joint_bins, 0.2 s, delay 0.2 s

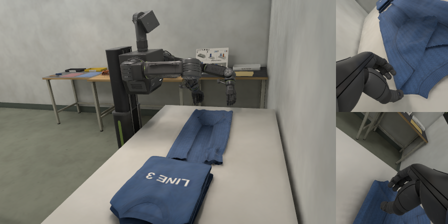R joints 92 -5 -113 105 -123 38 -132, 312 202 84, 0 -1 -100, 15 99 -1, 31, tips 12 17 105, 17 61 105, 3 62 105, -11 62 102, -23 63 92. L joints 60 56 -71 83 109 -64 -66, 521 260 68, 0 0 -100, -16 99 0, 32, tips 12 -17 104, 18 -62 105, 3 -61 105, -11 -62 102, -23 -63 92. Torso joints 701. Base. Camera 668 -1276 583, -34 88 -34, 94 33 -8

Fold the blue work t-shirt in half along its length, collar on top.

114 121 134 112 136 132 100 99 128 128 128 128 128 128 128 128 128 128 128 128 128 128 128 130 121 127 117 128 122 117 102 128 128 128 128 128 128 128 128 128 128 128 128 128 128 128 128 128 128 128
